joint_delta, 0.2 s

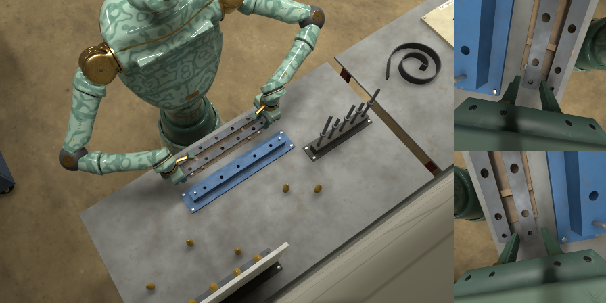R joints 38 50 -59 120 89 -100 -1, 351 -196 26, 0 17 -99, 100 1 0, 45. L joints 62 54 -88 120 87 -82 2, 348 190 27, 0 -17 -99, -100 0 0, 39. Torso joints 388. Base. Camera 868 -253 1394, -33 17 -93, 55 83 -4

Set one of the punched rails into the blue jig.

R490495499491484511491500 L490496499490486510494500
